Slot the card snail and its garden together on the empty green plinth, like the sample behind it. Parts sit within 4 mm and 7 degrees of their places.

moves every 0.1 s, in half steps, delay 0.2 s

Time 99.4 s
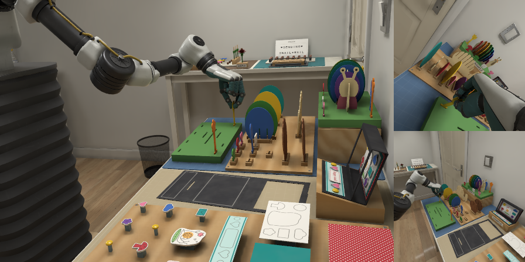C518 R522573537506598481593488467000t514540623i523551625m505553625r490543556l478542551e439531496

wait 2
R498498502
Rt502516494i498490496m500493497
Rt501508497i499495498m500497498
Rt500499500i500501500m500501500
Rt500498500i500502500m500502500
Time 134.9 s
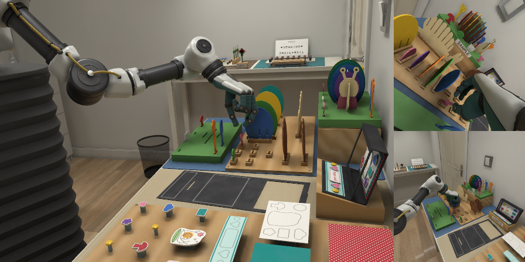C518 R523575494497598479596496471013t515533624i523560626m506560625r490541566l479539559e425535480

R498498502
hold
hold
hold
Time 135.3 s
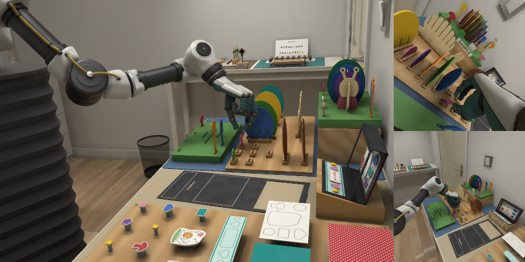C518 R523576494498598479596496471013t515533624i523560626m506560625r490541566l479539559e425535480

R496510501500500502500
R496524501
R496532501
R498526500
R498514500
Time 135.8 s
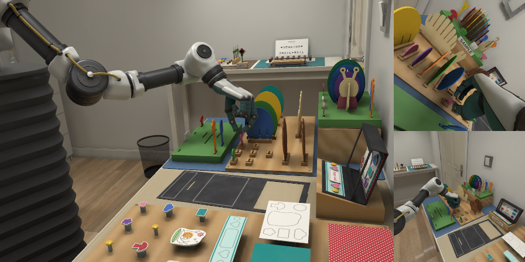C518 R522579494496598479596497471013t515533624i523560626m506560625r490541566l479539559e425536482

hold
hold
hold
hold
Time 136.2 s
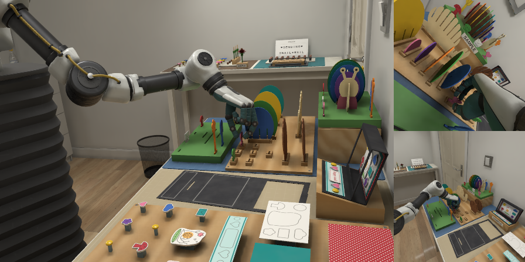C518 R522583494497598479596497471013t515533624i523560626m506560625r490541566l479539559e424536482

Rt500505500i500495500m500495500
hold
Rt500505500i500494500m500495500
Rt500505500i500494500m500495500
Rt500505500i500495500m500495500
Rt500501499i500498499m500499499
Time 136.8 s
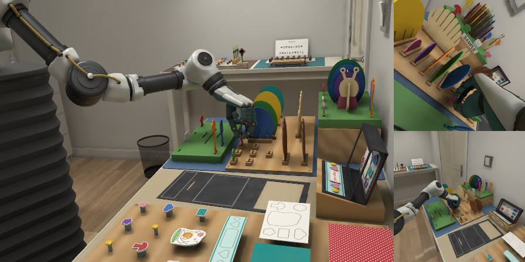C518 R522583494497598479596497471002t515538624i524555626m506555626r490541566l479539559e424536482

Rt501509496i499495497m500497497r500500499l500500499
Rt502518492i498492496m500493495r500500497l500500497
Rt503522491i497490496m499491495
Rt503520492r500500497l501500497
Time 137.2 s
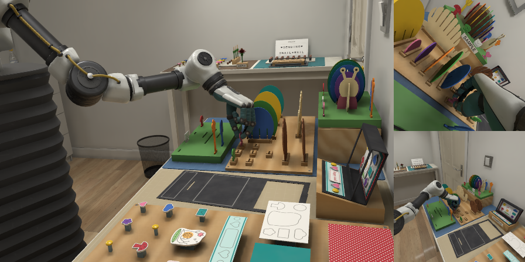C518 R522583494497598479596497471000t515539624i524552625m506553625r490541565l479539559e424536482

R496482501r500500497
R498456502i498489495l501501498
R494424501r500500497l500500498
R486400500
